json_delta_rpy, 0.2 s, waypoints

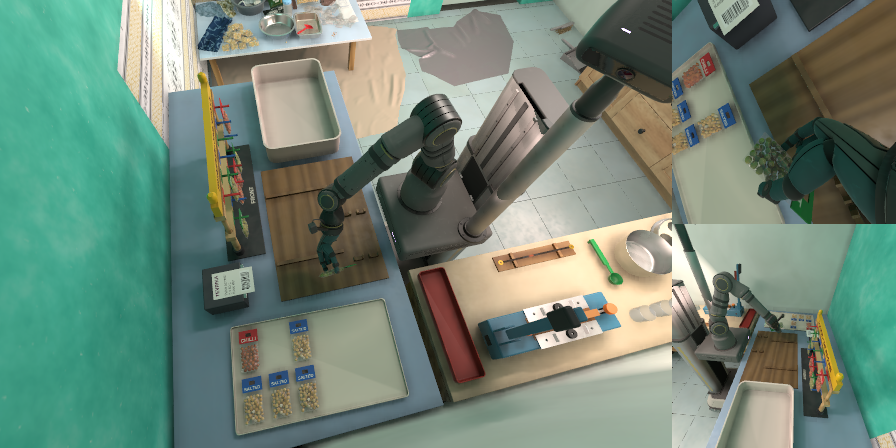R 407 201 96, -9 93 -35, 36 -30 -88, 32, tips 13 7 104, 13 67 106, 5 37 59. Base. Camera 489 485 1001, -13 -42 -90, -97 23 3

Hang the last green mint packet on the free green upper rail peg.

{"arm": {"position": {"x": 19.1, "y": -38.0, "z": 10.6}, "rotation": {"roll": 11.7, "pitch": 10.2, "yaw": -10.0}, "grip": 0.21, "thumb": {"thumb_x": 2.0, "thumb_y": 4.0, "thumb_z": 0.0}, "index": {"index_x": -0.5, "index_y": -3.6, "index_z": -0.3}, "middle": {"middle_x": 0.0, "middle_y": 0.0, "middle_z": -1.0}}}
